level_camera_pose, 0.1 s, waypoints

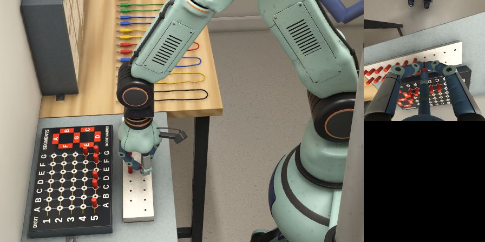R -85 963 790, 0 100 0, -65 0 -76, 5, tips 0 -10 146, 9 5 146, -10 6 146. Base. Camera 1036, 0 72 70, 100 -1 0
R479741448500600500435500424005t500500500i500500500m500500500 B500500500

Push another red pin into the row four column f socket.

R468736451501600500436501423000t500511494i485492490m516491490 B499500500
